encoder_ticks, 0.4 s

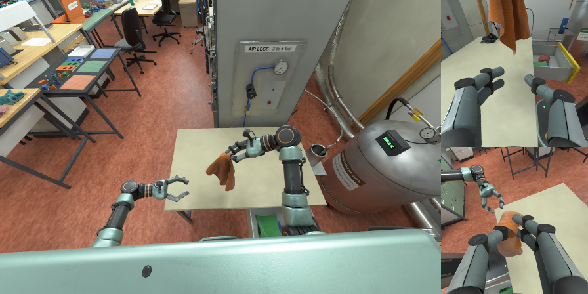R joints 6 1 114 53 -100 41, 457 -61 1135, 15 77 -62, 95 -29 -14, 0, tips 0 -8 145, 12 4 148, -12 0 146. L joints -4 18 73 93 -82 -25, 392 153 948, 13 -94 -30, -99 -11 -9, 34, tips 0 26 145, 12 -25 146, -12 -25 146. Torso joints 916. Base. Head -3 55. Camera 125 -3 1666, 57 -3 -82, -5 -100 0
2114,2059,3349,2646,908,2511,0,0,-8,145,12,4,148,-12,0,146,1997,2252,2876,3111,1120,1769,34,0,26,145,12,-25,146,-12,-25,146,916,0,0,2048,2015,2674

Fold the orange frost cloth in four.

2123,2046,3325,2666,910,2615,0,0,16,131,12,-19,135,-12,-16,137,2013,2234,2801,3146,1119,1721,34,0,26,145,12,-25,146,-12,-26,147,916,0,0,2048,2013,2674
